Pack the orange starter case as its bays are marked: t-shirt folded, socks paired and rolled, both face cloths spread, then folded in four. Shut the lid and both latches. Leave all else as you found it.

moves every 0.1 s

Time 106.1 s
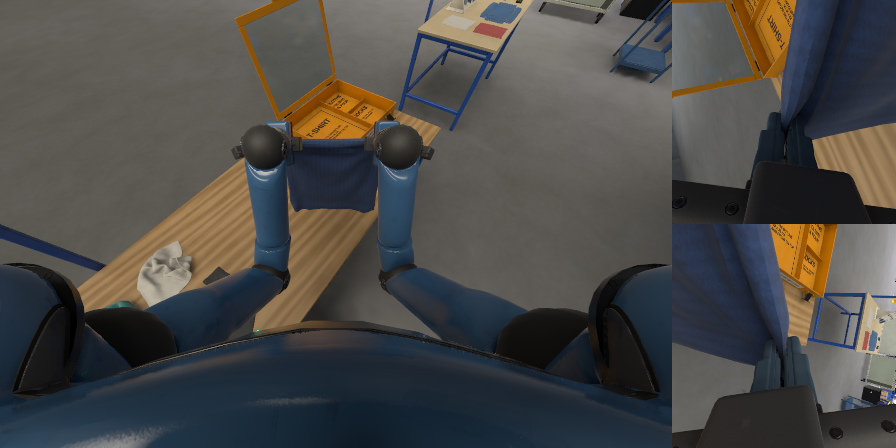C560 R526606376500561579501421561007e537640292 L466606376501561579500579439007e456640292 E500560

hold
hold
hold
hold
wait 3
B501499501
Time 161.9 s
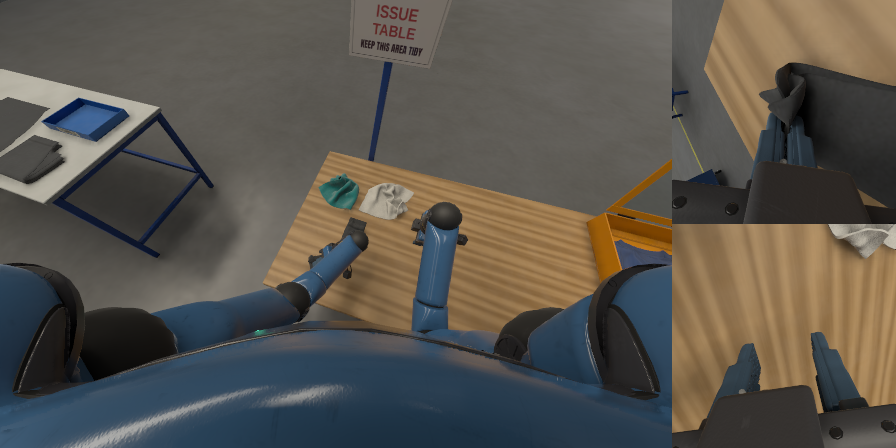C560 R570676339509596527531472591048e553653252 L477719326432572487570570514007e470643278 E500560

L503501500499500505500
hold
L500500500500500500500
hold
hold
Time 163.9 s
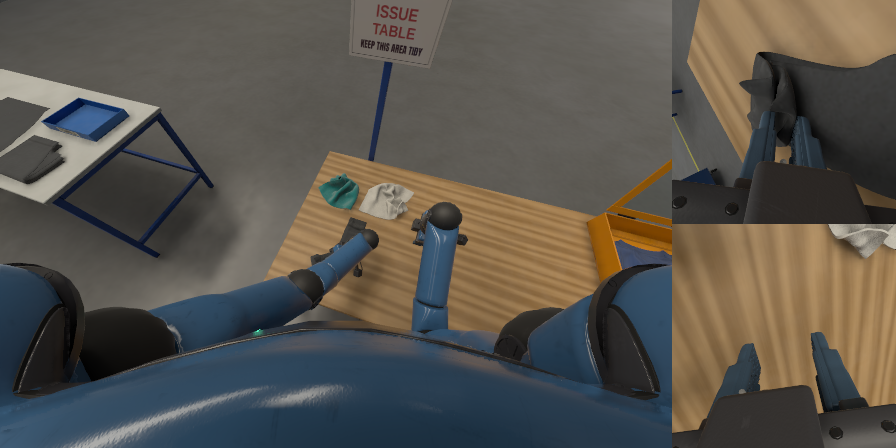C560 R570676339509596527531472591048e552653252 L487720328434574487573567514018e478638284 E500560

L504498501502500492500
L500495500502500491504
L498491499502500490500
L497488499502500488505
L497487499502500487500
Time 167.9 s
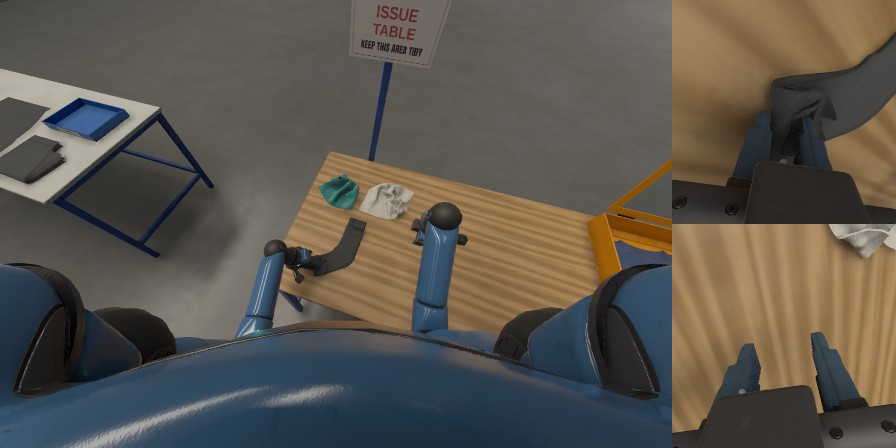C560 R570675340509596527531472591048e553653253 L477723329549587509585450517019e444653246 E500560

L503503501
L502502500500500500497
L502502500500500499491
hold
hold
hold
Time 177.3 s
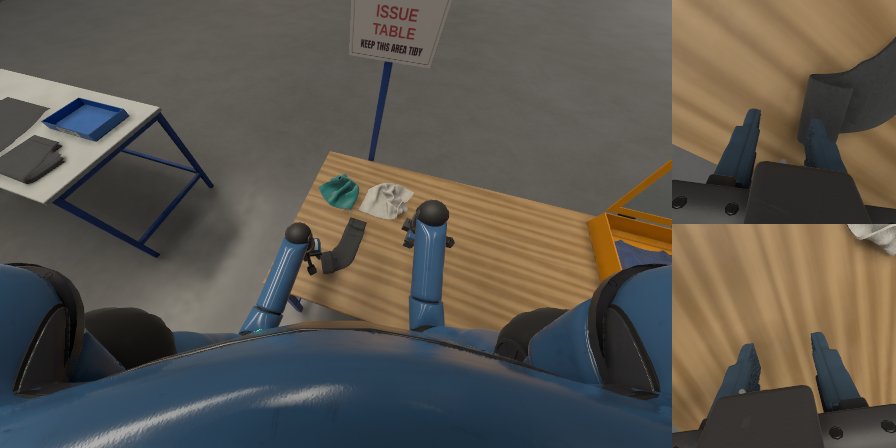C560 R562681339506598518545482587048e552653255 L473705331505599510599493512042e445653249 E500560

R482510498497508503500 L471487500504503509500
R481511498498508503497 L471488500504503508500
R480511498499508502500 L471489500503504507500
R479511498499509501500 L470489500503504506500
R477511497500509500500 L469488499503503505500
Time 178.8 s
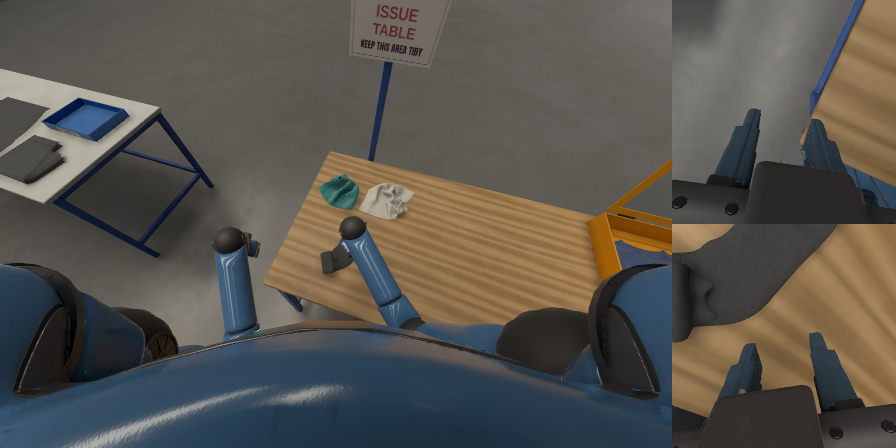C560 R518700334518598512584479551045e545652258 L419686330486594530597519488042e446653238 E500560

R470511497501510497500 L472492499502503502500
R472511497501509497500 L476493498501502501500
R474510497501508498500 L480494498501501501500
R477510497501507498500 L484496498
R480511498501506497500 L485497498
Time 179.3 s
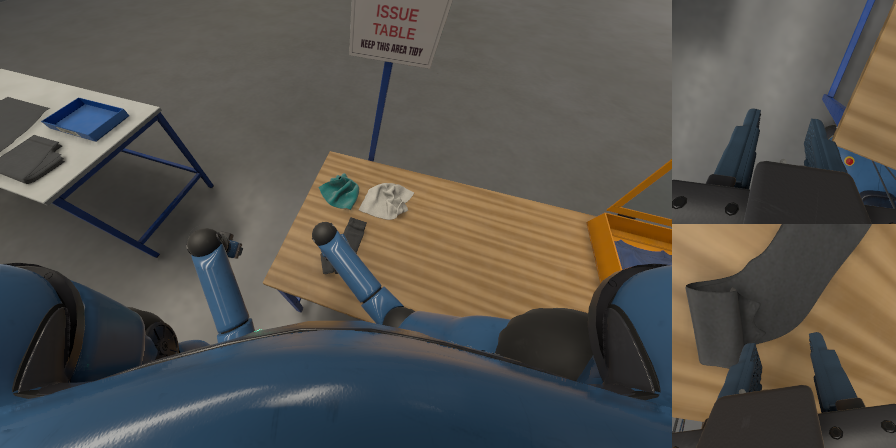C560 R504705333525596510589473537045e538651264 L407683329485593533597521485042e447653240 E500560

R480511498501506497500 L486497499
R480510498501506497500 L487496499
R481510498501506497500 L488497498
R483510499501506497500 L489497498
R484510499501505496500 L490497499
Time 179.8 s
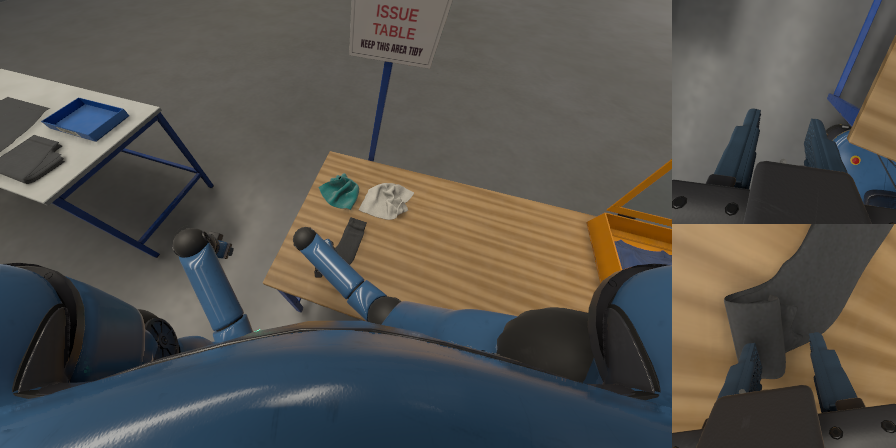C560 R492712332533594509591466524045e528647270 L399681328485593532597521485042e446653243 E500560

R485510498501504496500 L492498499
R485510498501504496500 L494499499
R487509499501504496500 L496499499
R493505500
hold
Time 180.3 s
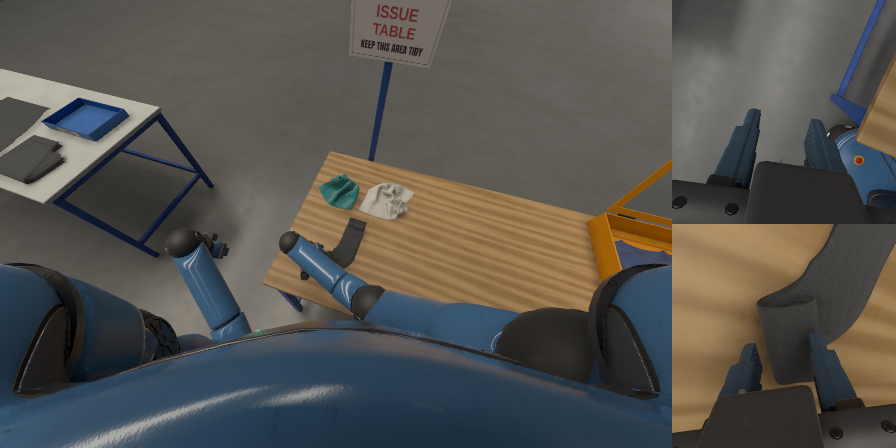C560 R485717331540591508589459518045e519642275 L397680328485593532597521485042e445653245 E500560

hold
hold
hold
R501503500500500498500
R501507500501500496500
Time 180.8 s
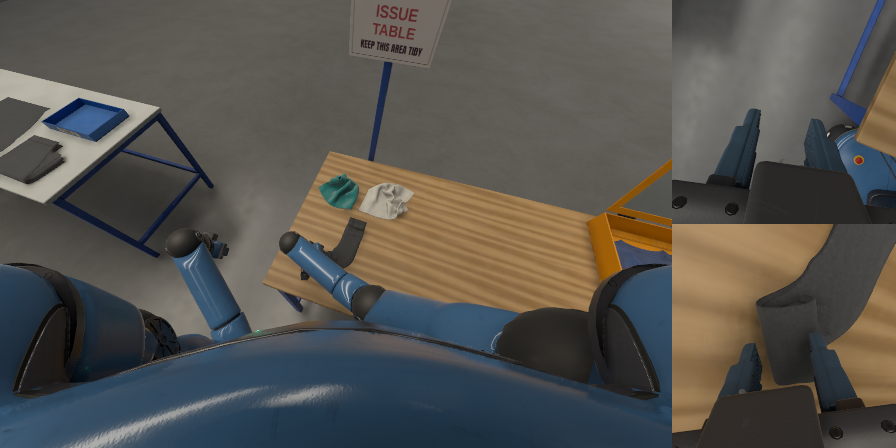C560 R485717331540591508589459518045e519642276 L396680328485593532597521485042e445653245 E500560

R501508501501500496500
R502507501501500497500
R502505501501501498500
R502505500
R502504500500500499500
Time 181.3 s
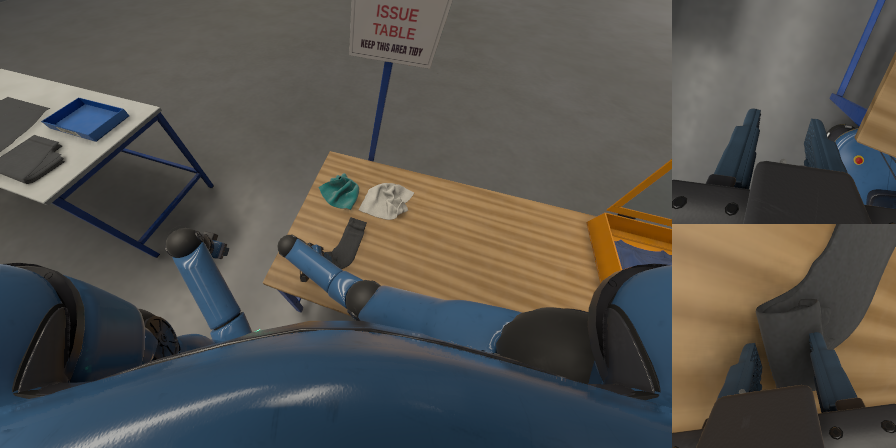C560 R486721332546588509587453516045e516640277 L397680328485593532597521485042e445653245 E500560

R503503500500500499495
R503503501500500500500
R504504501500500500489 L500500500
hold
R503502501500500500492
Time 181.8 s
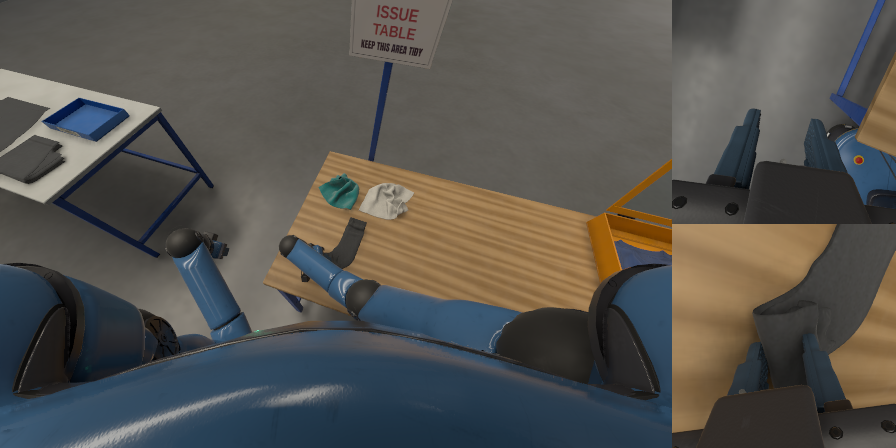C560 R487722332546588509587453517034e516640278 L397680328485593533597521485042e445653245 E500560

R504503501
R502502500500500500490
R502502500
R501500500
R501500500
hold
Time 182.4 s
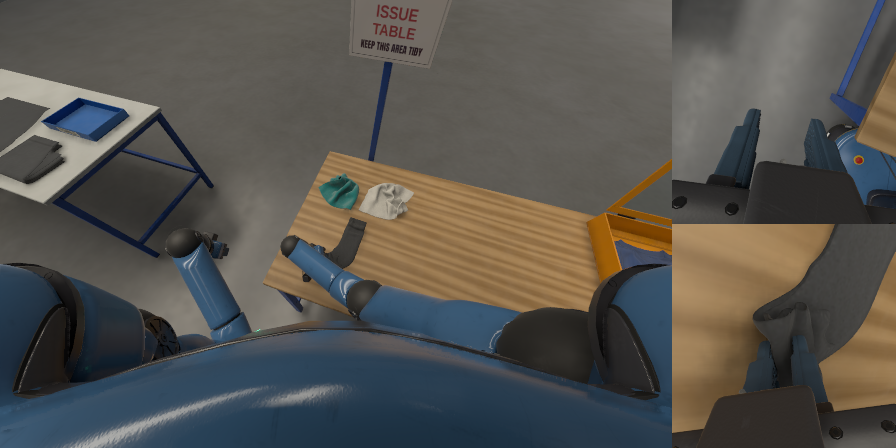C560 R488723332546588509587453516017e516640278 L396680327485593532597521485042e445653245 E500560

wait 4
R501501500500500500491
R502500500500500500491
R503500500500500500491
hold
R502500500500499500495
R502500500500499500495
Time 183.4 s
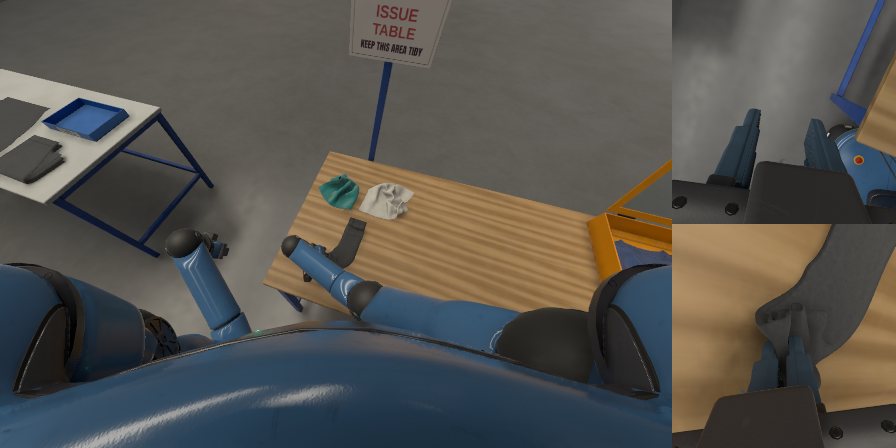C560 R489723332546588509587453517010e517641277 L396680328485593532597521485042e445653245 E500560

R502499500499499502495
R502497500499499505500
R502494500498499509500
R502492500497498511500
R501491500497497513500
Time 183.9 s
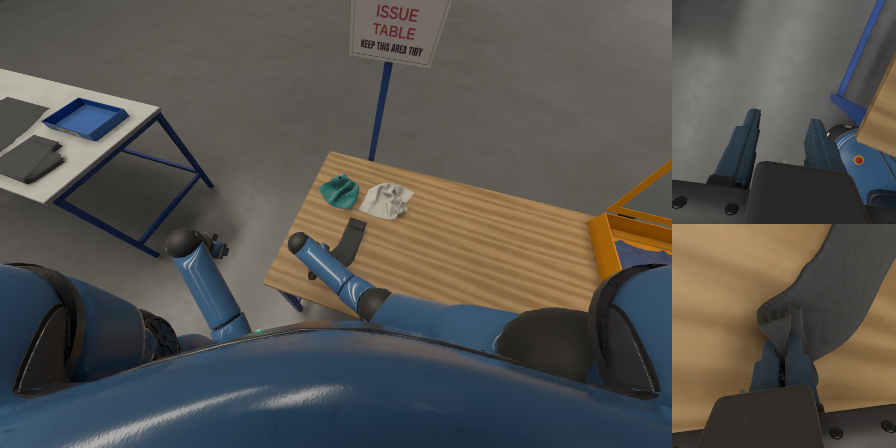C560 R490720332535593508591464520009e524645273 L396680327485593532597521485042e445653245 E500560

R501491500497497513500
R502492501497497513500
R503493501497496512500
R504493501496495512500
R505493502496495513500
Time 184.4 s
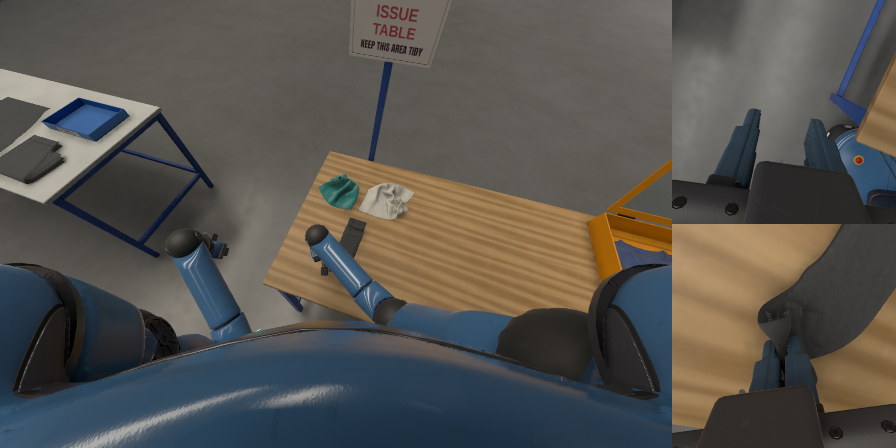C560 R491716332514599504595486527009e534649268 L396680327485593532597521485042e445653245 E500560

R506494502496495514500
R506494502495495514500
R506495502495495513500
R506495503495495513500
R506497503495494513500
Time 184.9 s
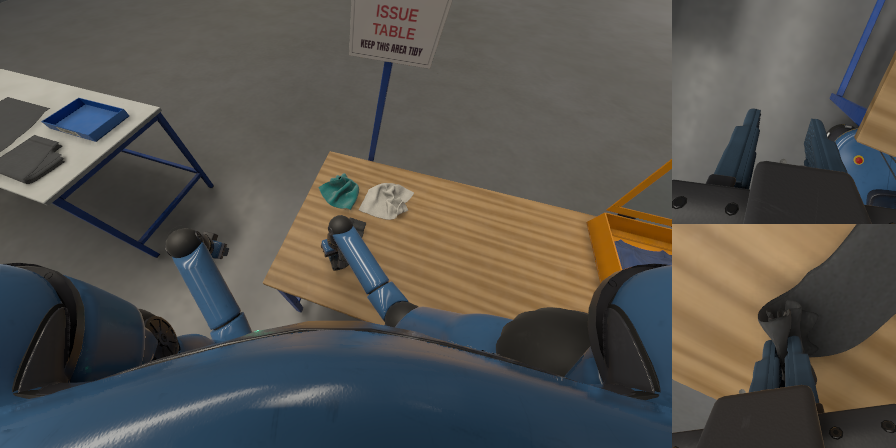C560 R494713334488599495592513536009e541650267 L396680328485593532597521485042e445653245 E500560

R506498502495494513500
R506499502494495512500
R507500502494495511500
R506500502494495511500
R506501502494495511500
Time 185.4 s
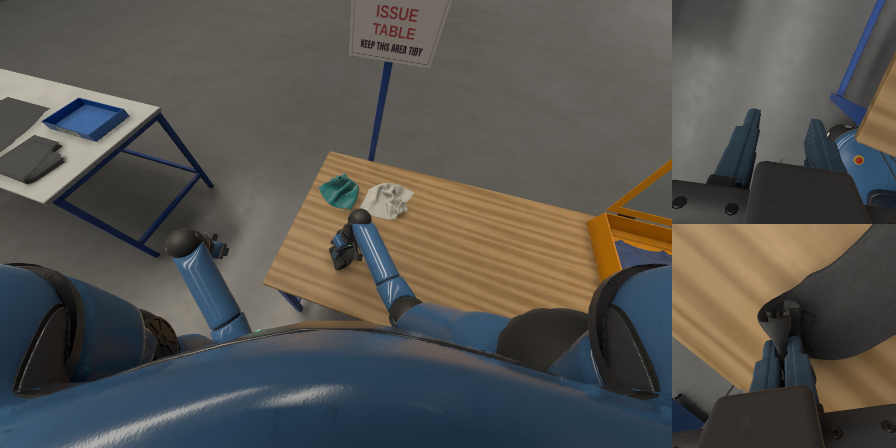C560 R498712335465592481581540543008e543650271 L396680327485593532597521485042e445653245 E500560

R506502503494494511500
R506502503494494511500
R506502503494495510500
R507504502493495510500
R507505502493494510500
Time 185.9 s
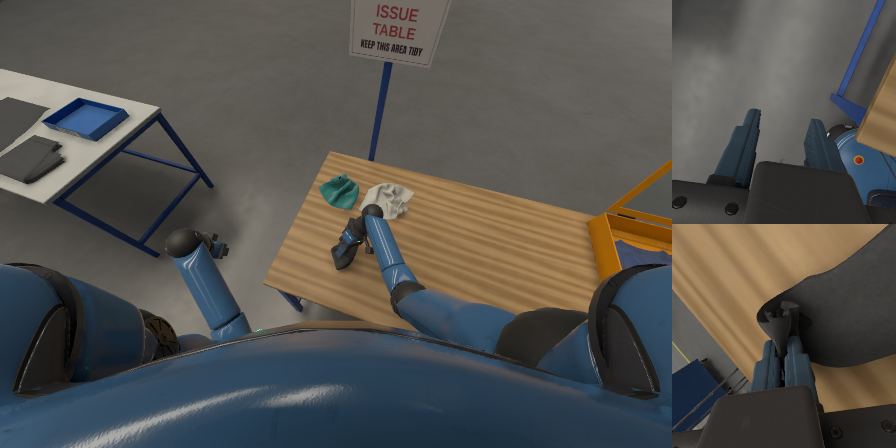C560 R501714336450580467566560544008e545647280 L396680327485593532597521485042e445653245 E500560

R507505503493494509500
R507505503493495509500
R506505503494495509500
R504503501496497505500
R502501500
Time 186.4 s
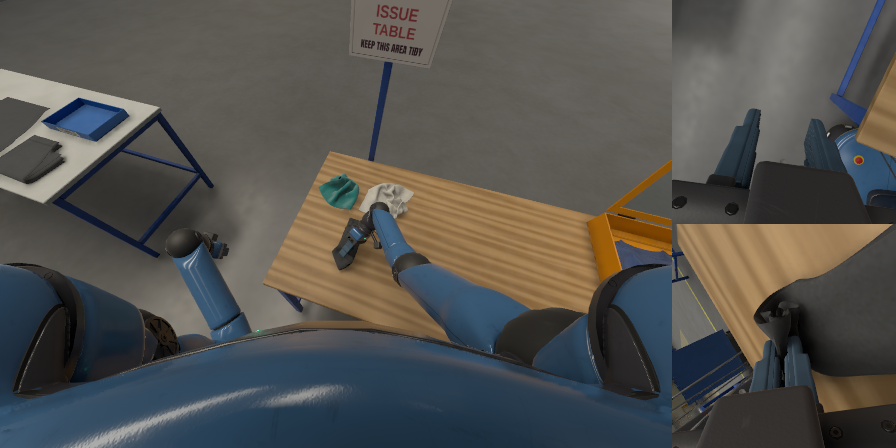C560 R504717338442567453552574542008e546639295 L396680327485593532597521485042e445653244 E500560

hold
hold
hold
hold
R502502502500496500500
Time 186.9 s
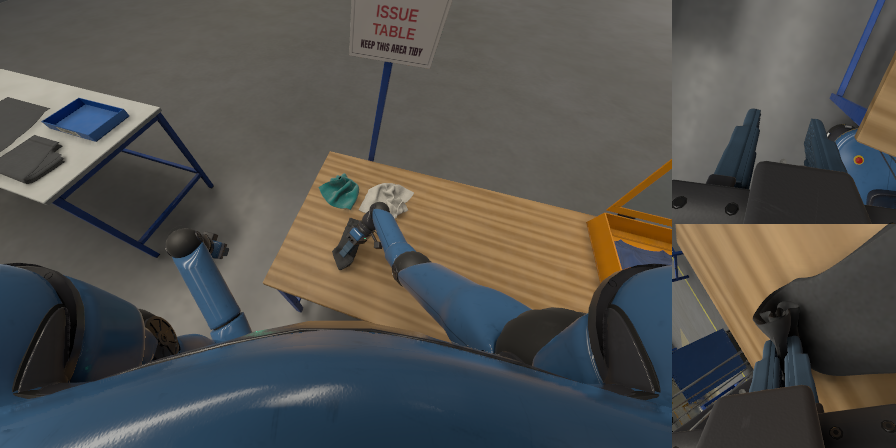C560 R505717338443567453552574542008e546639296 L396680328485593532597521485042e445653245 E500560

R503504504500492501500
R503503505500493501500
R503501503500495500505
hold
R501498500501499500514
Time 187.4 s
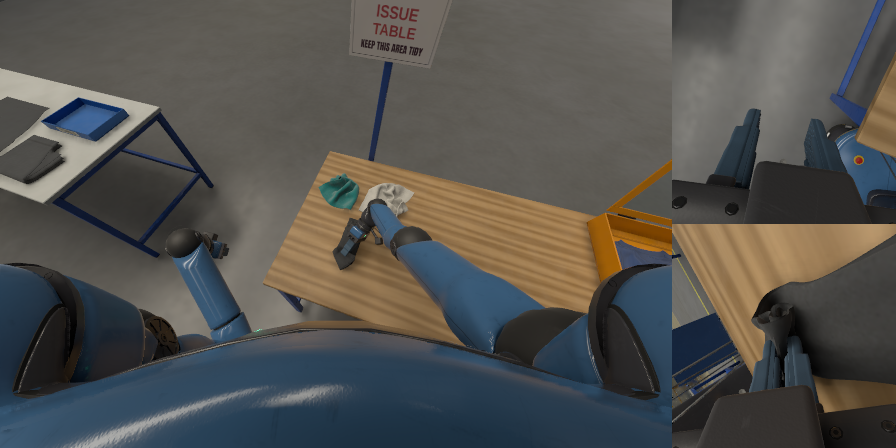C560 R506718339447567448548574547014e545628308 L397680327485593532597521485042e445653244 E500560

R501498500501499499500
R501498501501500499500
R502498503502500498500
R505500505502500498500
R508500508503500497500
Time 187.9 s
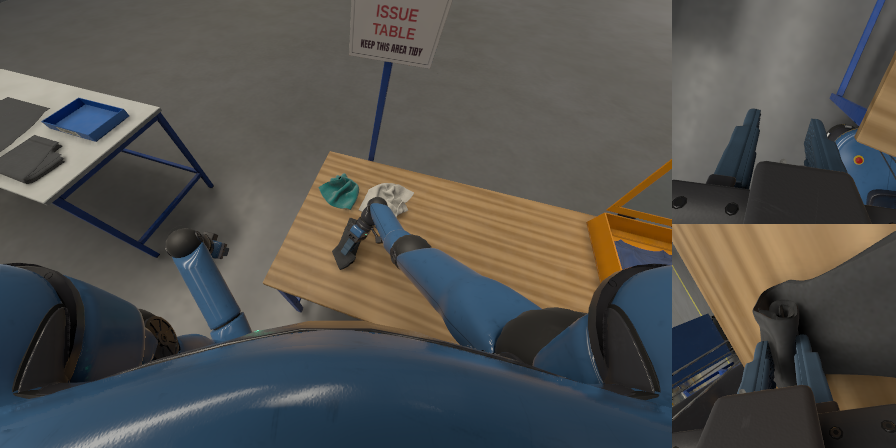C560 R507717341449570449549572550022e545632305 L396680328485593532597521485042e445653245 E500560

R510500510504500496504
R509500508504500496500
R506499506505500495507
R503497503506500494500
R500494500507500494504
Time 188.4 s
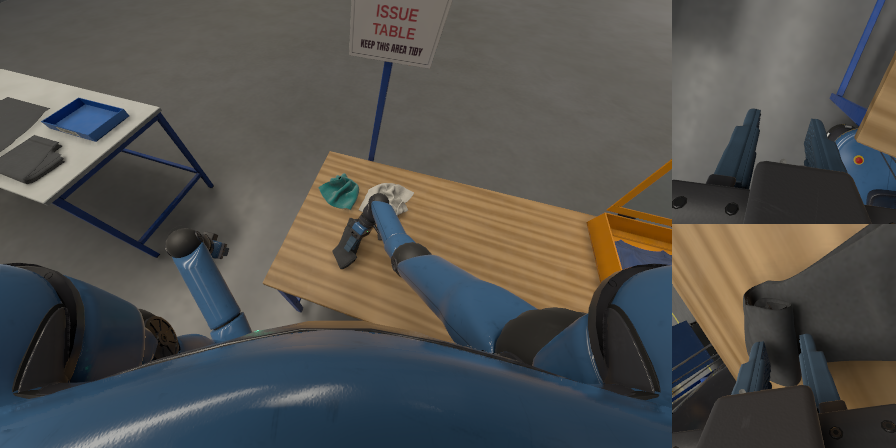C560 R511717345455577455554564555029e545636299 L396680327485593532597521485042e445653245 E500560

R499491498508500493500
R498487498508500491504
R498485498509500490500
R497486498510500490503
R497489497510500491500
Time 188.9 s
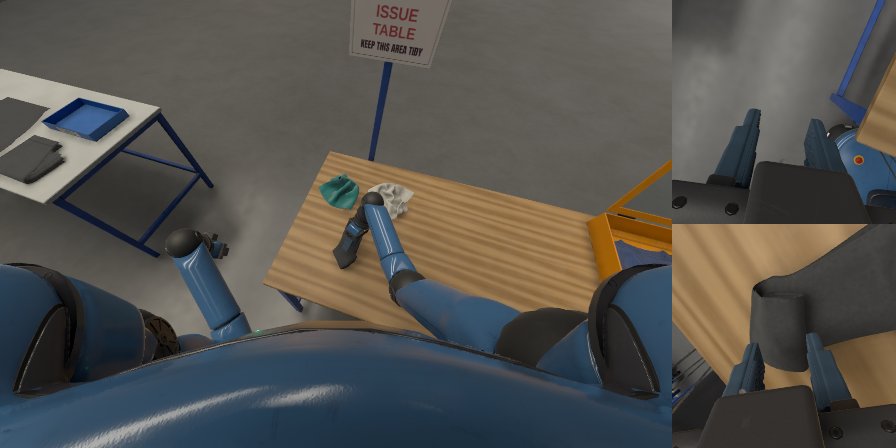C560 R510710344470591470564542564040e544645284 L396680327485593532597521485042e445653245 E500560

R497492497509500491500
R497496497509500491500
R497499497509501491504
R495500496509501491500
R494500495509501490500
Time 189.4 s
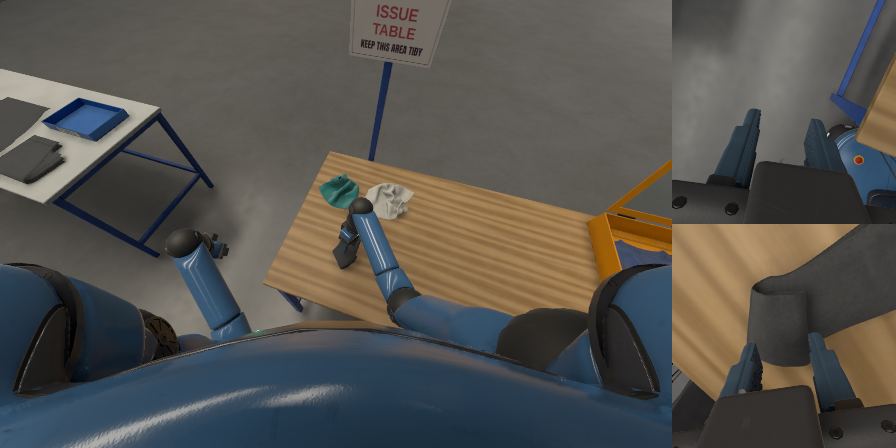C560 R509708342485598486570521569044e542649274 L396680327485593532597521485042e445653245 E500560

R493500494510501490500
R493500493510502490503
R492500493509503490500
R491501493509502490500
R490501492509502490500
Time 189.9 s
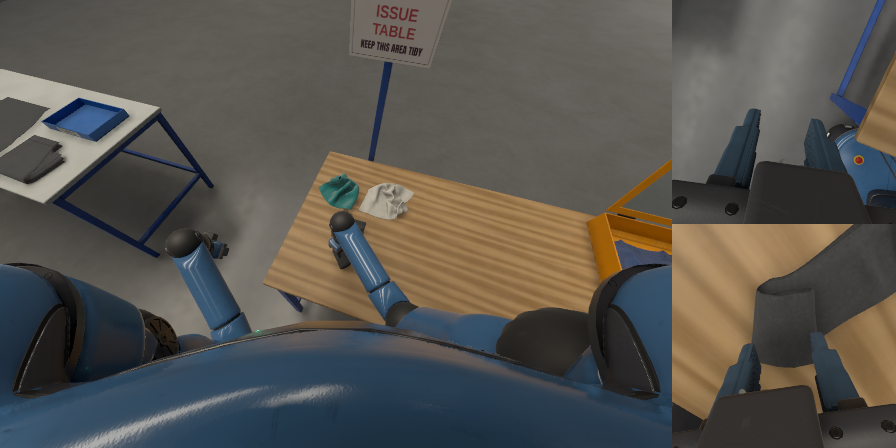C560 R504708339506600506573491567047e540651266 L396680328485593532597521485042e445653245 E500560

R491501493509503491500
R494500496506502494500
hold
hold
hold
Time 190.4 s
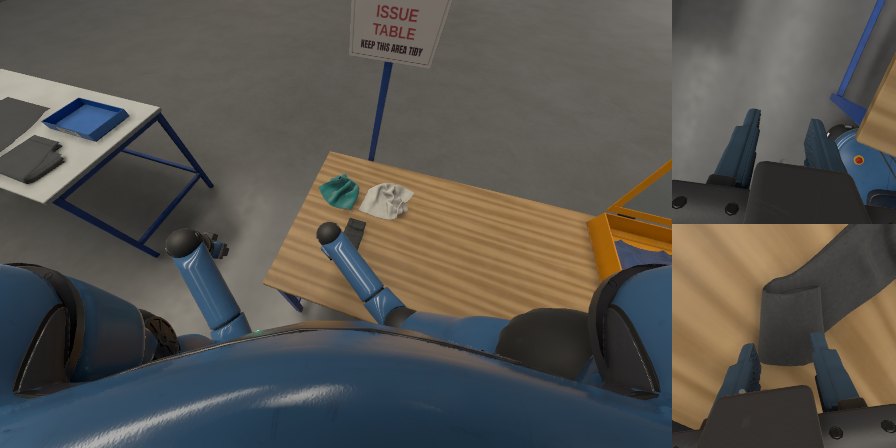C560 R502709337516598514574479564047e539651264 L397680328485593532597521485042e445653245 E500560

hold
R500506497502503498505
R501512495504506495508
R501514495504507494500
R501513496504506494509
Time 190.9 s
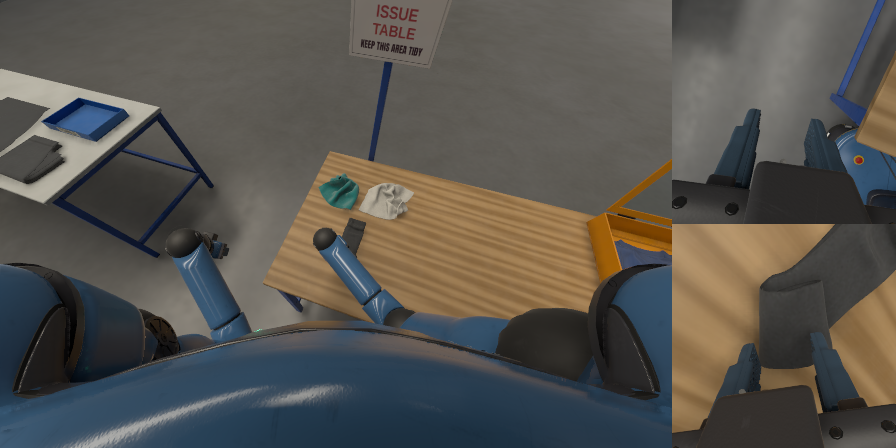C560 R502713335523596517577472557050e538651263 L396680328485593532597521485042e445653245 E500560

R502511497503504495500
R501510498503503496500
R501509499503501496500
R502508500502500496500
R502507501502500497500
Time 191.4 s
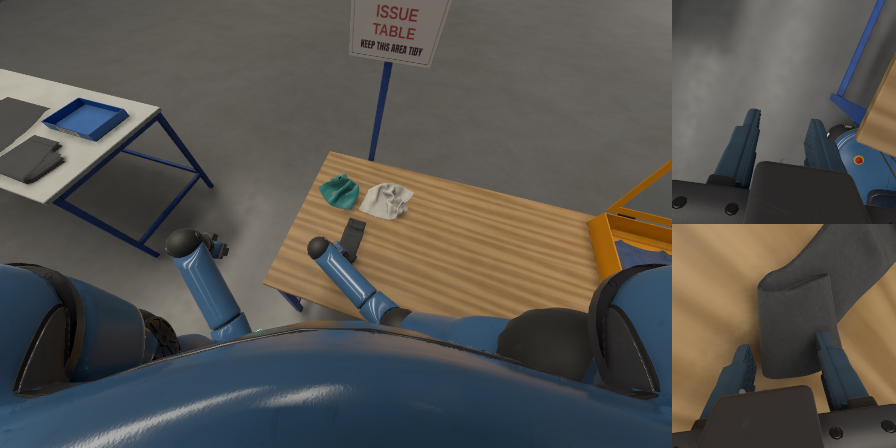C560 R503718334531593521577463552056e537651263 L396680327485593532597521485042e445653245 E500560

R502507501502500497500
R502506501
R502505502501500499500
R502503502
R502502501500500500495
